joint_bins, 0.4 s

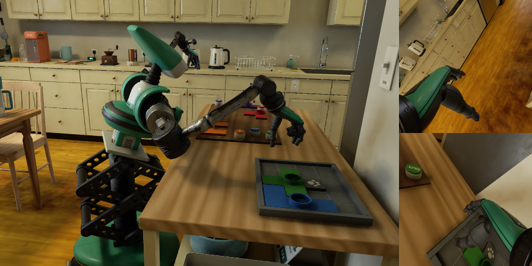R joints 143 103 -88 91 90 -87 -11, 444 -599 943, 0 0 -100, 100 -3 0, 72, tips 16 3 125, 24 90 125, 6 91 126, -10 40 66, -22 39 59. L joints 114 77 -45 91 66 -109 29, 510 509 1060, 0 0 -100, -87 -49 0, 96, tips 15 12 123, 21 -106 124, 4 -106 125, -12 -107 122, -28 -104 102. Torso joints 88. Base. Camera -161 -1382 1284, 34 89 -32, 94 -35 2

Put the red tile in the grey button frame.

115 115 129 171 120 140 188 192 128 128 128 128 128 128 128 128 128 128 128 128 128 128 128 128 128 128 128 128 128 128 255 128 128 128 128 128 128 128 128 128 128 128 128 128 128 128 128 128 128 128
